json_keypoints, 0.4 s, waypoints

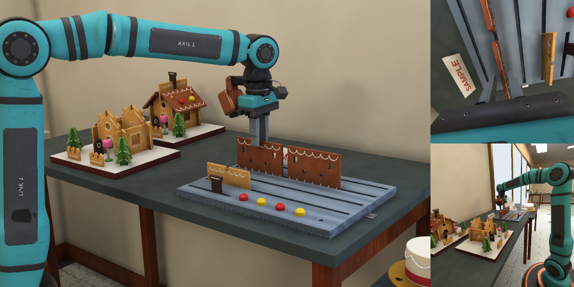R 646 -144 97, 0 0 -100, -97 -24 0, 26. Camera -232 -1210 474, 55 79 -27, 81 -58 -4
{"arm": {"points": [646.0, -144.6, 217.0, 668.1, -139.0, 97.0, 623.7, -149.7, 97.0]}}

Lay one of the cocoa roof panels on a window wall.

{"arm": {"points": [645.5, -144.6, 212.6, 667.6, -138.9, 92.6, 623.2, -149.7, 92.6]}}
